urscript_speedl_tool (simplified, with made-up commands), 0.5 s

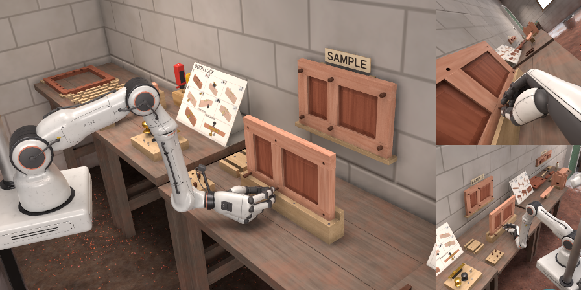R 79 957 1459, 82 16 54, 55 0 -84, 2, tips 22 54 176, 34 77 178, 9 78 177, -15 61 80, -31 60 72. Base. Camera 1044, -5 46 89, 99 10 0

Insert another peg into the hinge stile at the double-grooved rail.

speedl(in_tool([0.002, 0.000, 0.010, 0.00, 0.00, 0.00]), a=5)
rq_move(255)
set_thumb([-0.002, -0.016, 0.005])
set_index([0.002, 0.009, 0.003])
set_middle([0.000, 0.008, 0.003])
set_ring([0.000, 0.000, 0.000])
set_little([0.000, 0.000, 0.000])
set_base([-0.001, 0.000, 0.000])
